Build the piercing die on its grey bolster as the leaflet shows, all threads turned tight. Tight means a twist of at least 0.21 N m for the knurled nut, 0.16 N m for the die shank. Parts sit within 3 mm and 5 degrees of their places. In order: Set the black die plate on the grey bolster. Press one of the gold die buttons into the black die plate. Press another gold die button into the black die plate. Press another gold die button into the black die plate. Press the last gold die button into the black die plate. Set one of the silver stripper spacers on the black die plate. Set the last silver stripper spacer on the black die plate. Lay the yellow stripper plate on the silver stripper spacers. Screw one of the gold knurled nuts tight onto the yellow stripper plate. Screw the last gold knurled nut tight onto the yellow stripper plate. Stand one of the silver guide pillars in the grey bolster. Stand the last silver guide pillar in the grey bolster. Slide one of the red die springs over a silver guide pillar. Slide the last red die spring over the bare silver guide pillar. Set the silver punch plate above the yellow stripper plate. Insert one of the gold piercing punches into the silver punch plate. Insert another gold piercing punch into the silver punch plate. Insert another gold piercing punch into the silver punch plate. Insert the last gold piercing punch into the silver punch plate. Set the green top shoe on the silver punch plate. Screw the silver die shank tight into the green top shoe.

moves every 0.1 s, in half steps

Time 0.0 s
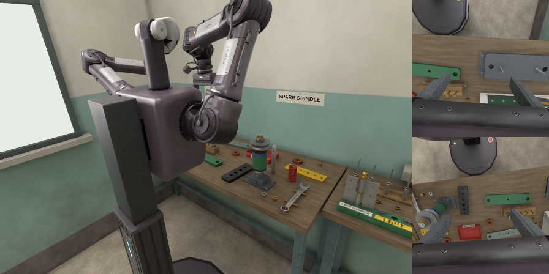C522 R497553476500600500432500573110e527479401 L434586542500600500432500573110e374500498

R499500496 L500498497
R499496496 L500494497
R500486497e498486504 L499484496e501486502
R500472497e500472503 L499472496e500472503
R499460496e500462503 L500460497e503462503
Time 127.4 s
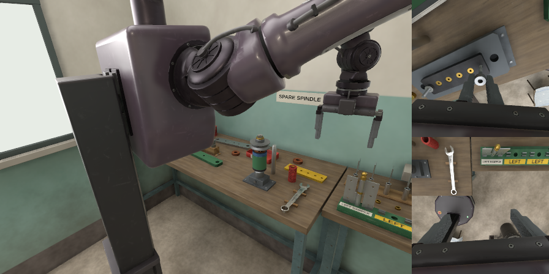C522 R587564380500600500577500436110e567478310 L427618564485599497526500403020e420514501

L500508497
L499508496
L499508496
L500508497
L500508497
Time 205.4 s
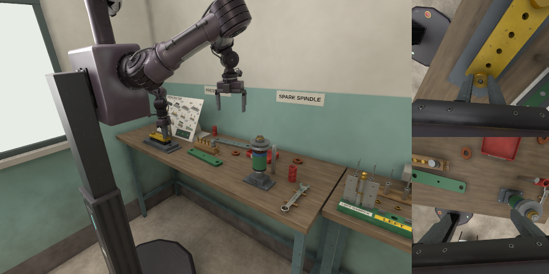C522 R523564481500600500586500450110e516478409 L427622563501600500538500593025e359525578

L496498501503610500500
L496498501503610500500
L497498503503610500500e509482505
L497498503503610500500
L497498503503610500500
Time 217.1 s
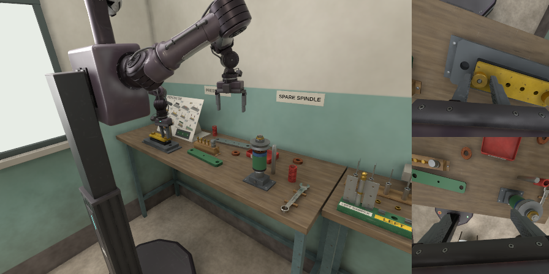C522 R523564482500600500586500450110e516478409 L426623564500600500416500554035e357529577

hold
hold
hold
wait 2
L496500501501548502500e508492504
L496500501501594502500
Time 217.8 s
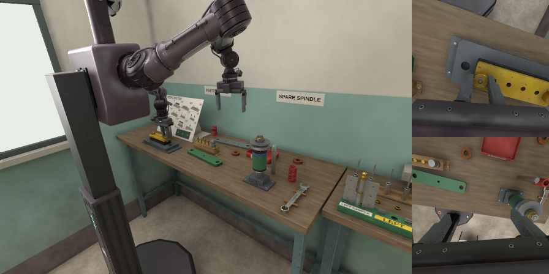C522 R523564481500600500586500450110e516478409 L426623563500600500421500562025e358529577

L496500501501610502500
L496500501501610502500
L496500501503612500500e509484505
L496500501503612500500
L496500501503612500500
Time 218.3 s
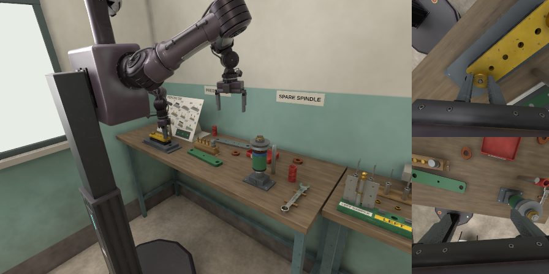C522 R523564481500600500586500450110e516478409 L426623563501600500513500599025e359525578

L496500501503610500500
L496500501503610500500
L496500501503612500500e511486504
L496500501503612500500
L496500501503612500500
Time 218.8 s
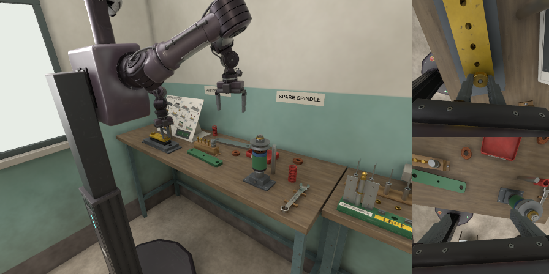C522 R523564481500600500586500450110e516478409 L426623563501600500592499539025e360523578

L496500501503610500500
L496500501503612500500
L496500501503612500500e513486503
L496500501503610500500
L496500501501610502500
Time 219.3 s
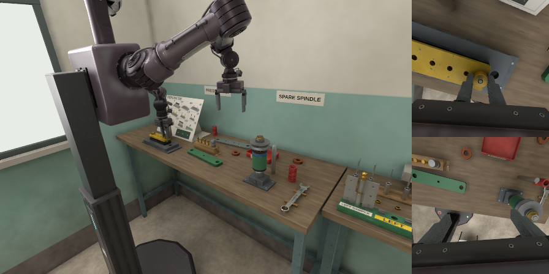C522 R523564481500600500586500450110e516478409 L426623563501600500580499440025e361520579

L496500501501612502500e515486503
L496500501501612502500
L496500501501612502500
L496500501503610500500
L496500501503610500500e517484502
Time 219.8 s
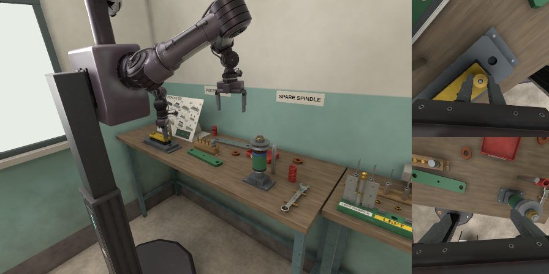C522 R523564481500600500586500450110e516479409 L426623563501600499488500401025e363516580

L496500501503612500500
L496500501503612500500
L496500501503610500500e518482500
L496500501503604500510
L496500501503572500500
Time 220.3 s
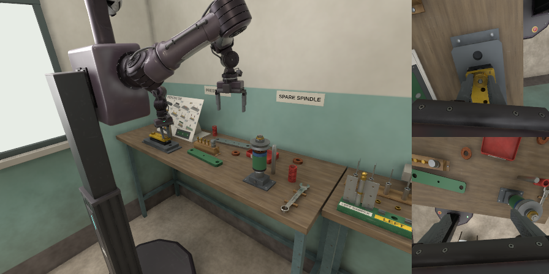C522 R523564481500600500586500450110e516478409 L426623563501600499409500458025e367511580

L496500501503536500500
L496500501501508502500
L499500498500484500500
L499500498502444499500
L499500498502408499500
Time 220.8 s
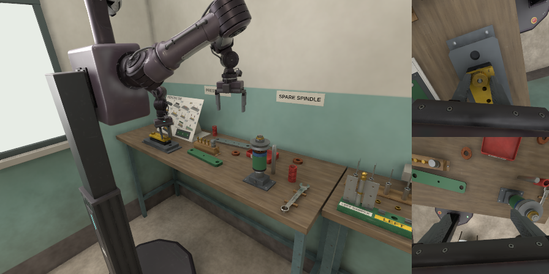C522 R523564482500600500586500450110e516478409 L426623564500600500411500455035e366512580

L499498498499394498500
L499498498499392498500e494512499
L499500498500390500500
L499500498500390500500
L499500498500392500500
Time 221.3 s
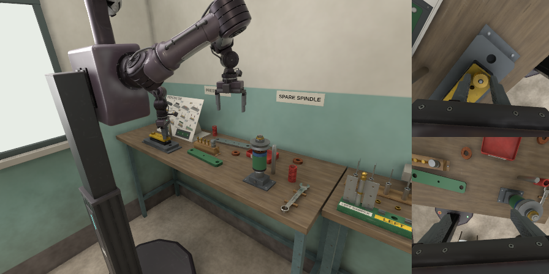C522 R523564482500600500586500450110e516478409 L426623564500600500492500400035e364516580

L497498500500392500500
L497498500500392497500e496508498
L499500498500392497500
L499498498500392500500
L499498498500390500500
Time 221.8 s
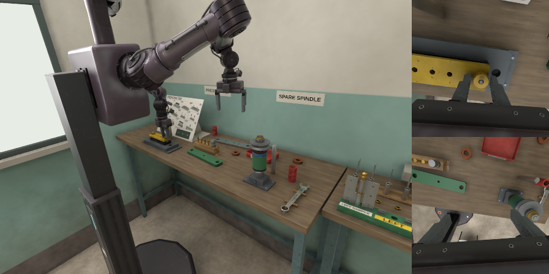C522 R523564482500600500586500450110e516478409 L426623564501600500575500434035e362520579

L499500498499390498500
L499500498499392498500
L499498498500392500500e502510499
L499498498500392500500
L499500498500392500500
